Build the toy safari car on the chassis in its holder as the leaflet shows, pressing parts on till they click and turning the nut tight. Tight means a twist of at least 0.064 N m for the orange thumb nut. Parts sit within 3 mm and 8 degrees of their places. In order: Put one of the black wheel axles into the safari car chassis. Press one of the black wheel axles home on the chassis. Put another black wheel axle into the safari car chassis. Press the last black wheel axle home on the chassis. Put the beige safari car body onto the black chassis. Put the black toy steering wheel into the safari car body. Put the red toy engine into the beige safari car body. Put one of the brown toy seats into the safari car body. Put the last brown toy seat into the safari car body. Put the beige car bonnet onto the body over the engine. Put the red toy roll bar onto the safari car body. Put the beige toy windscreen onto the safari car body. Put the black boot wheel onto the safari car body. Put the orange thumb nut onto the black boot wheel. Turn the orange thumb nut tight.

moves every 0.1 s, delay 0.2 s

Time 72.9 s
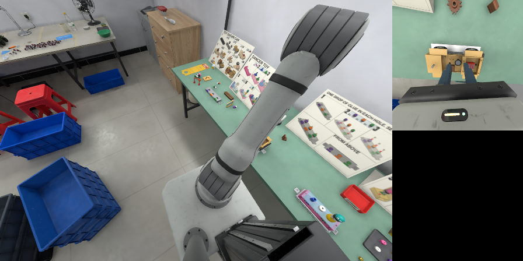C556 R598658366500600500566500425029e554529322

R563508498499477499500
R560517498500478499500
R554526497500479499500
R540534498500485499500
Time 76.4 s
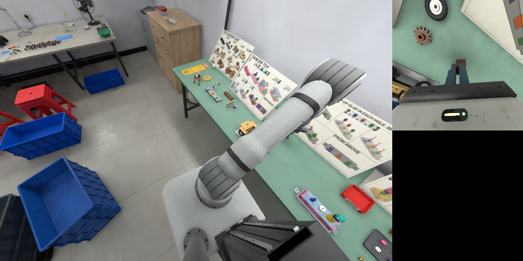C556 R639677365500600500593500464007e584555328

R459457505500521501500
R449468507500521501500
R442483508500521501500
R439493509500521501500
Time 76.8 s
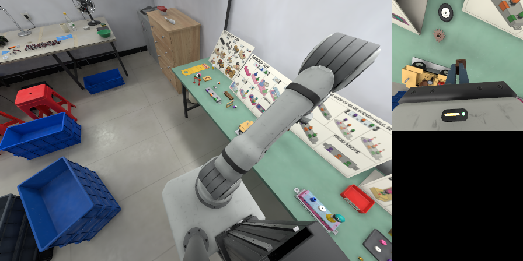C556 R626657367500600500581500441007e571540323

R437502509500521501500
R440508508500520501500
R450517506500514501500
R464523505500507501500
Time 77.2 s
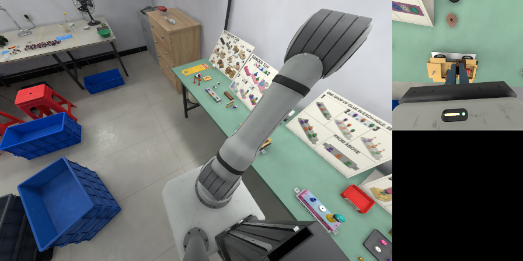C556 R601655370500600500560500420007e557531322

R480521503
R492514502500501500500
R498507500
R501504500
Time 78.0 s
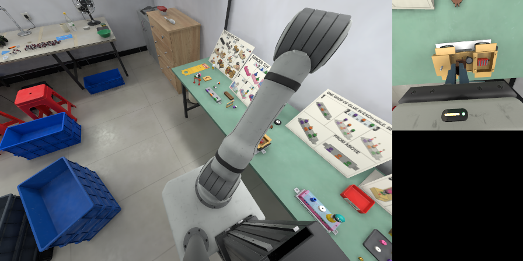C556 R588664371500600500552500414007e553531327

hold
R500500500
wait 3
R500506500
R500512500
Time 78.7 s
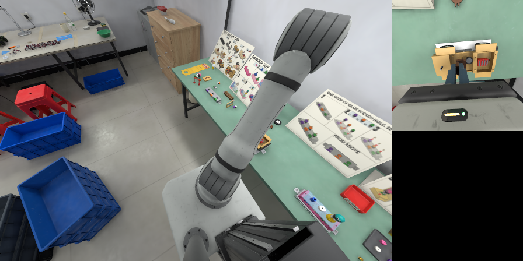C556 R588664371500600500552500414007e553531327

R501517500
R501517500
R500514500
R500510500
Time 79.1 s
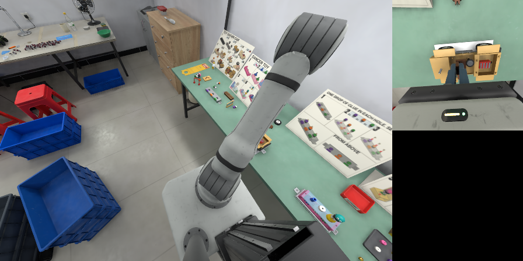C556 R588669371500600499552500414007e555533329

R500508500
R500507500
R500504500
hold
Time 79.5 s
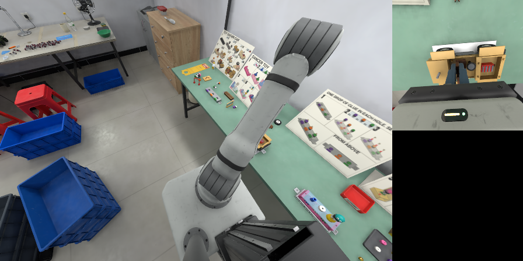C556 R588674371500600499552500414007e557536332

hold
hold
R500502500
R500504500
R500505500
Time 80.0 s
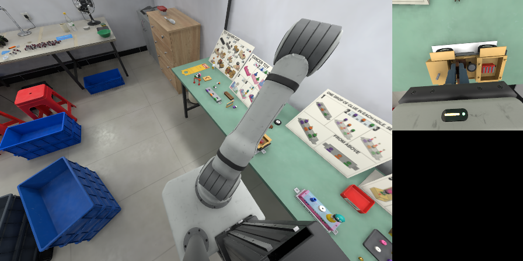C556 R588674371500600500552500414007e557537332

R500506500
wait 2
R500503500
R500500500
R500498500
R500497500
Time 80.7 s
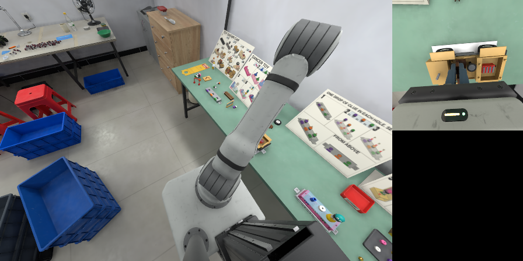C556 R588674371500600499552500414007e558537333

R500496500
hold
hold
hold
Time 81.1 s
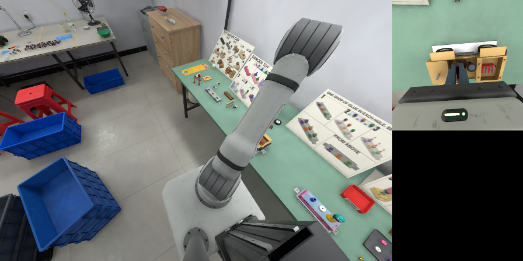C556 R588674371500600500552500414007e557536332

hold
R500502500
R500504500
R500504499
R500502499500500500510
hold
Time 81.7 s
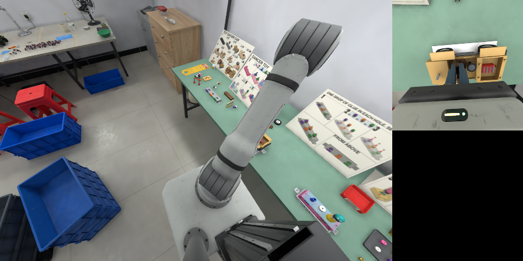C556 R588674371500600500552500414007e557537332

hold
hold
hold
hold
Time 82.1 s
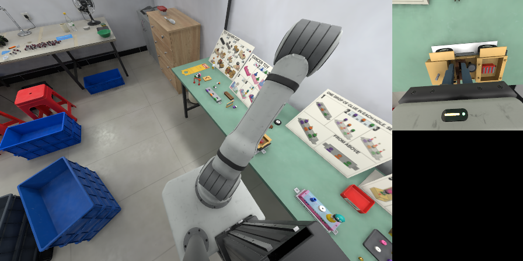C556 R588675371500600500552500414017e557537332

R500490500
R500477500
R499461500
R499453500
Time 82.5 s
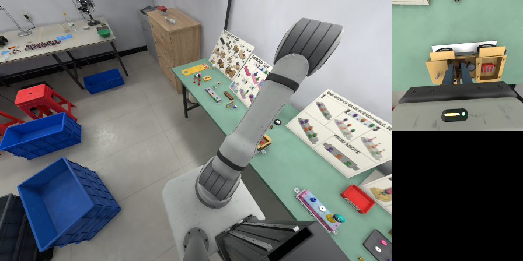C556 R588672371500600500552500414017e557536332

R500457500
R500469500
R500485500
R500495500
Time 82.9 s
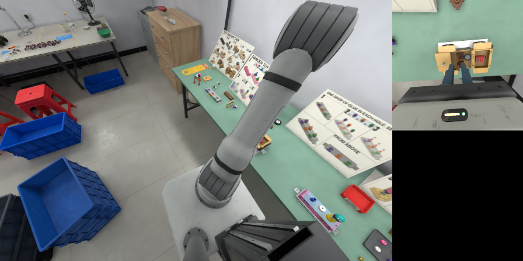C556 R588656371500600500552500414017e550528323

hold
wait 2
B501500500
B507500504
B519500511
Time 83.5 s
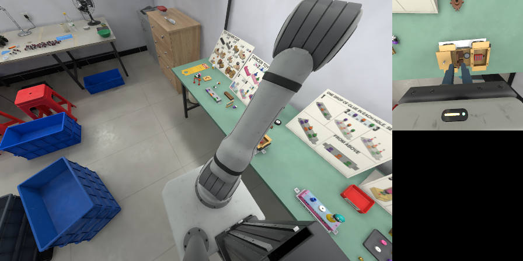C556 R588653371500600500552500414017e548527321

B531500520
R498501503 B537501529
B538501533
B532501532
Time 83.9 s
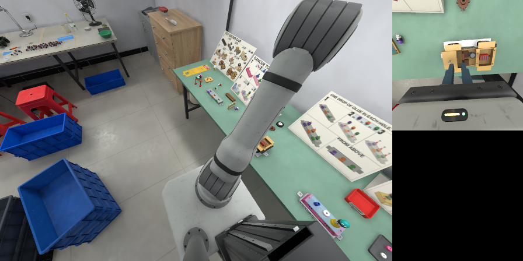C556 R588653371500600500552500414017e548527322

B521502525
B510502516
R502499497 B508503508
B515504505
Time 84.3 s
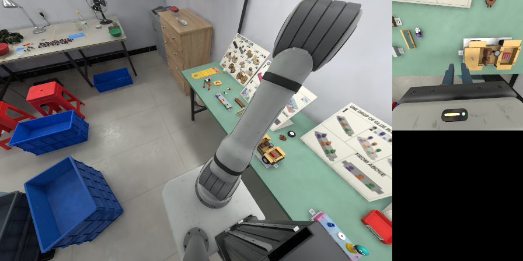C556 R588653371500600499552499414017e549527320

B524503503
B531502498
B538502496
B544502496
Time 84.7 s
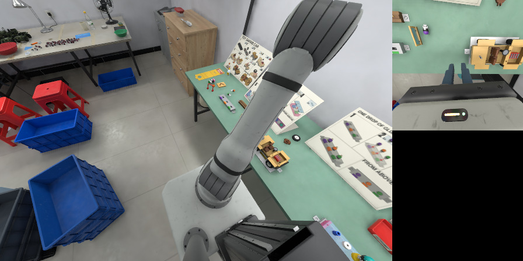C556 R588653371500600500552500414017e549527321

B549501494
B553501494
B555501494
B556500494
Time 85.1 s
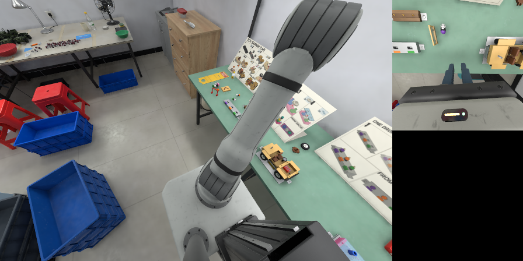C556 R588653371500600500552500414017e549527321

B555500494
B553500494
B550500494
B545500494
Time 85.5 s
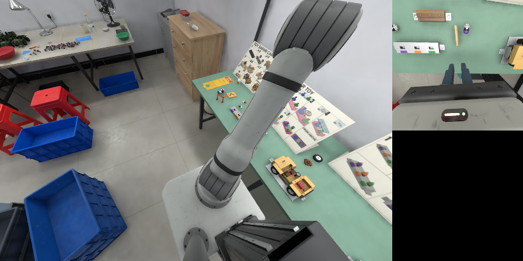C556 R588653371500600500552500414017e548527321

B539499494
B531499494
B523499494
B515499494
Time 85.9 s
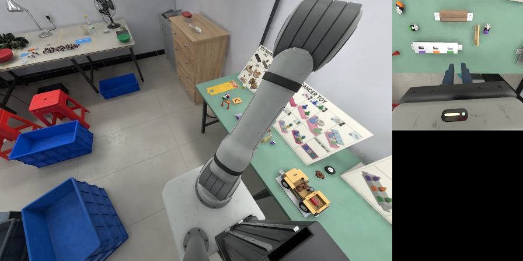C556 R588653371500600499552500414017e549527321

hold
hold
hold
hold
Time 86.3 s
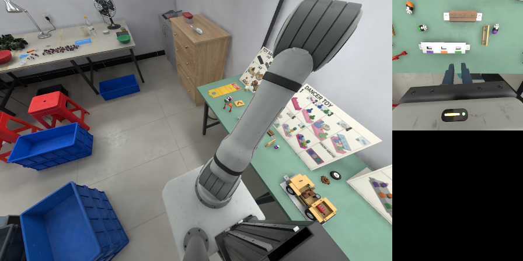C556 R588653371500600499552499414017e549527321

hold
hold
R500500501500500500540 B500500500
R499500509500500500540
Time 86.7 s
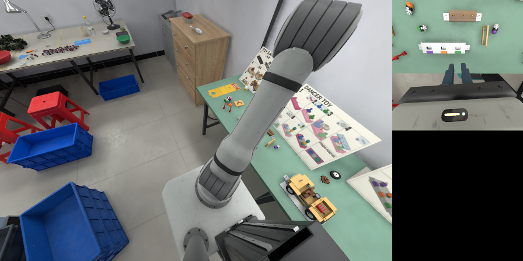C556 R588653371500600500552500414017e549527321

R498501519500498500540
R496502535500491500540
R494503548500483500540
R493504558500475500538
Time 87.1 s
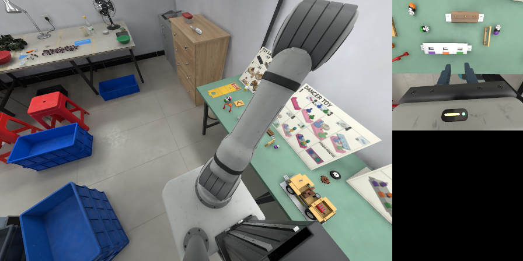C556 R588653375500600500552500415037e549528323

R493504561500469500500
R493504561501466500500
R493504562501466500500
R493506562501466500500
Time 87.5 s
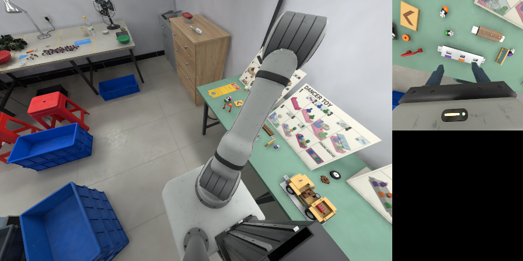C556 R586655393500600499573499431069e549535336

R493509562500466500500
R493516560501466500500
R494523557501467500500
R495533550501468500500
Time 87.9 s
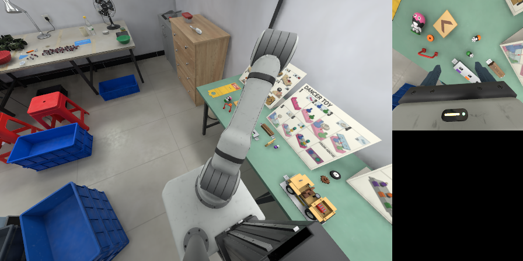C556 R582657421500600499598500479084e549548351

R496541543501471500500
R497544529501480500500
R498541517501490500500
R500530507
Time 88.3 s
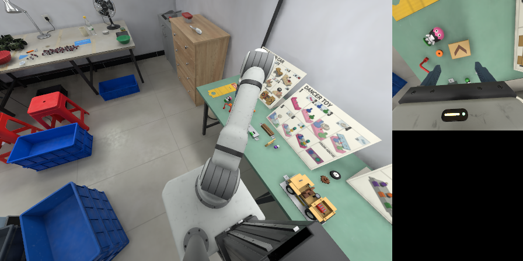C556 R580670442500600499597501524084e550568365

R500518503
R501508501
hold
hold
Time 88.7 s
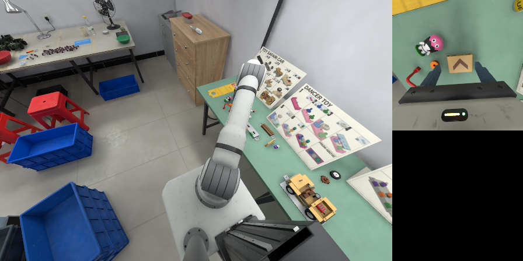C556 R579683447499600500595501533084e550580370

R500500499
hold
hold
hold
R503507500
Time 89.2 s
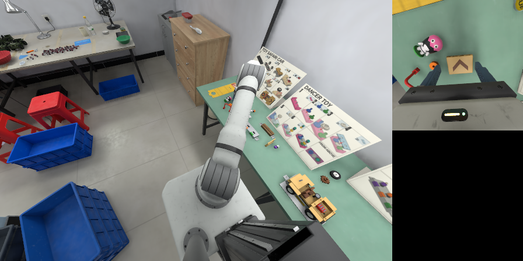C556 R579684447500600500595500532084e551580370

R505515500
R505520499
R502517500
R500510500
hold
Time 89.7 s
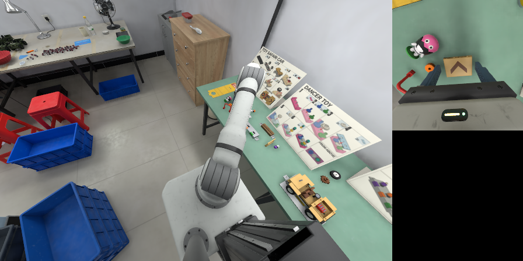C556 R580689447499600500595501532084e552584371

hold
R500499500500500499460
R500500500500500499460
R500500500500500500460
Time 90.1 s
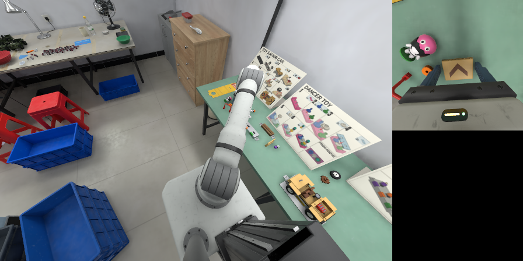C556 R580691447499600500595500532084e552585371

R500500500500500500460
R500499500500500500460
R500499500500500500490
R500499500500500500490
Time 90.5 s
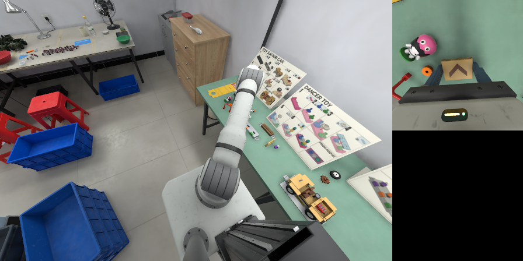C556 R580691447500600500595500532072e552585372

R500500500500500500490
hold
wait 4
R500490499
R501478498
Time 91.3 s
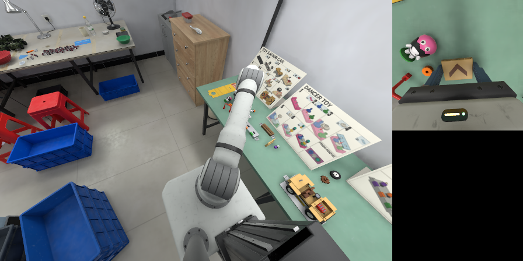C556 R580691447500600500595500532071e552585372

R503460492500502500500
R505451484500505500500
R509447471500511500500
R512453459499517501500
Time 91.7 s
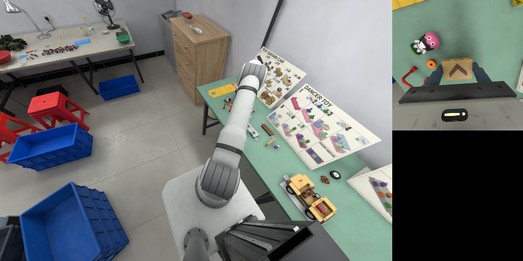C556 R581680445500600500595500530071e551579369

R516463449499524501500
R518473443499529501500
R520482438499531500500
R521488437500532500500
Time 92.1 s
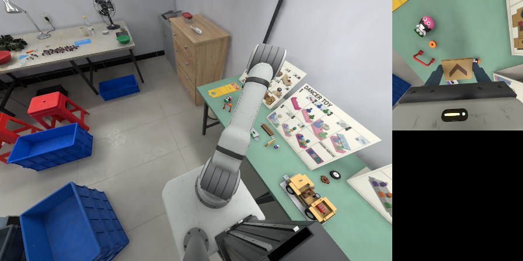C556 R587663428500600500600500504071e552558358

R521493436500532500500
R520497436499533500500
R520499436499532500500
R520500436499532500500
